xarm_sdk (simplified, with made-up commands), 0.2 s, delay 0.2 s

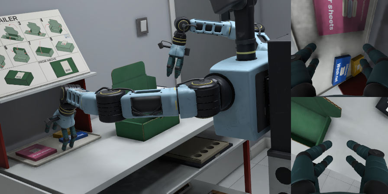R 526 -220 1052, 24 11 -97, 43 -90 0, 28, tips 19 -22 131, 19 22 131, -19 22 131, -19 -23 131. L 722 300 899, 53 1 -85, 85 0 53, 92, tips 19 54 131, 19 -54 131, -19 -54 131, -19 54 131. Base. Camera -554 1180 1412, 65 -72 -25, -76 -65 -11
right.set_servo_cartesian([525.6, -220.2, 1051.8, -180.0, -15.1, 25.5])
right.set_gripper_position(212)
right.move_thumb(18.6, -21.9, 130.8)
right.move_index(18.6, 22.1, 130.8)
right.move_middle(-18.6, 22.1, 130.6)
right.move_ring(-18.6, -22.9, 131.3)
left.set_servo_cartesian([721.5, 299.8, 898.9, 148.2, -0.3, 90.2])
left.set_gripper_position(703)
left.move_thumb(18.6, 54.2, 130.8)
left.move_index(18.6, -54.3, 131.4)
left.move_middle(-18.6, -54.3, 131.4)
left.move_ring(-18.6, 54.2, 131.4)
base.move(0.0, 0.0, 0.0)

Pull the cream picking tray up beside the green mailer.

right.set_servo_cartesian([525.0, -220.3, 1052.1, -179.9, -15.1, 25.4])
right.set_gripper_position(221)
right.move_thumb(18.6, -22.2, 130.8)
right.move_index(18.6, 22.9, 131.1)
right.move_middle(-18.6, 23.2, 131.1)
right.move_ring(-18.6, -22.7, 131.4)
left.set_servo_cartesian([671.6, 300.3, 892.3, 148.8, -0.3, 90.0])
left.set_gripper_position(708)
left.move_thumb(18.6, 54.4, 130.8)
left.move_index(18.6, -54.7, 131.3)
left.move_middle(-18.6, -54.7, 131.3)
left.move_ring(-18.6, 54.6, 131.3)
base.move(-0.1, 0.0, 0.0)
